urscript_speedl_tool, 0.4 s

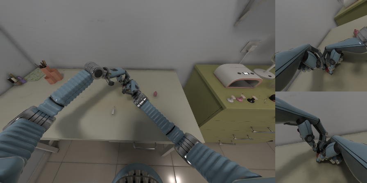R -96 485 486, -74 64 21, 21 -8 98, 0, tips 18 72 128, 17 107 127, 7 66 80, -9 64 58, -22 62 51. L -101 441 488, 0 100 1, -59 0 -81, 5, tips 16 -76 126, 26 -95 127, 6 -100 127, -10 -64 58, -22 -63 51. Camera 510, 0 74 67, 100 0 0

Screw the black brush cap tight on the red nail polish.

speedl(in_tool([0.000, 0.000, 0.000, 0.00, 0.00, 0.00]), a=5) # right
rq_move(255) # right
set_thumb([0.000, 0.000, 0.000]) # right
set_index([0.000, 0.000, 0.000]) # right
set_middle([0.000, 0.000, 0.000]) # right
set_ring([0.000, 0.000, 0.000]) # right
set_little([0.000, 0.000, 0.000]) # right
speedl(in_tool([0.001, 0.001, 0.002, 0.00, 0.00, 0.00]), a=5) # left
rq_move(255) # left
set_thumb([0.000, 0.000, 0.000]) # left
set_index([0.000, 0.000, 0.000]) # left
set_middle([0.000, 0.000, 0.000]) # left
set_ring([0.000, 0.000, 0.000]) # left
set_little([0.000, 0.000, 0.000]) # left
